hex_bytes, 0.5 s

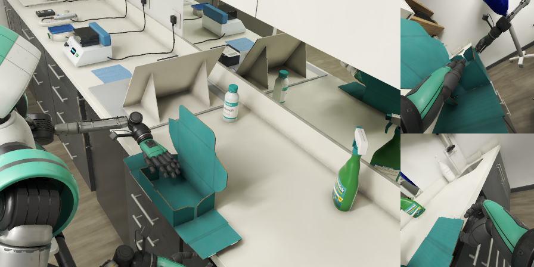R 51 949 725, 70 35 62, 66 1 -75, 37, tips 15 21 124, 21 73 125, 4 73 125, -13 73 122, -28 75 110. L -104 952 1068, 22 88 -42, -56 47 69, 28, tips 51 -105 74, 27 -143 97, 4 -153 102, -18 -145 97, -40 -123 85. Base. Camera 956, 3 58 82, 100 -5 0

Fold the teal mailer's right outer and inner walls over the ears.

BB269B752A3464D8778AF7FD7C780880081880080081B80080081A8007FF822800800800800800800800B00800800800800800800800800800800800800800800800800800800
